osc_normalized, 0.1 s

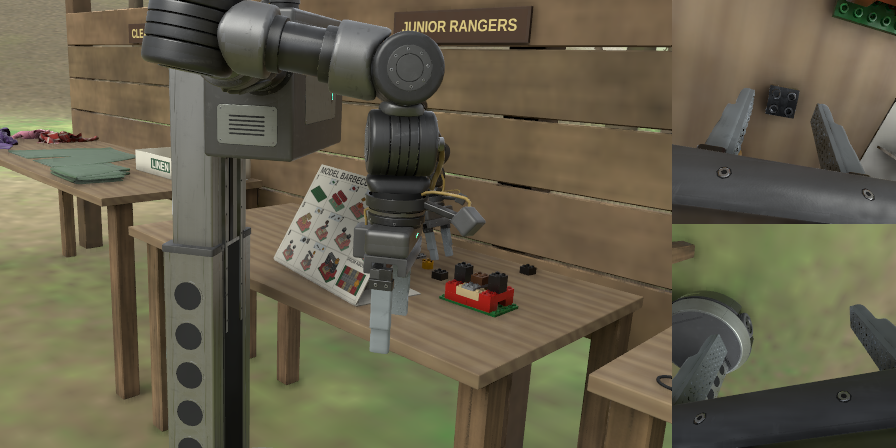R 396 -595 253, 0 0 -100, 0 -100 0, 110. L 359 392 68, 27 -16 -95, -51 -86 0, 52. Base. Camera 516 -1319 541, -25 94 -23, 97 26 3

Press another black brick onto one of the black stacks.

[0.000, 0.000, 0.000, 0.000, 0.000, 0.000, -1.00, -0.007, -0.002, -0.080, 0.001, -0.001, 0.026, 0.06, 0.000, 0.000, 0.000]
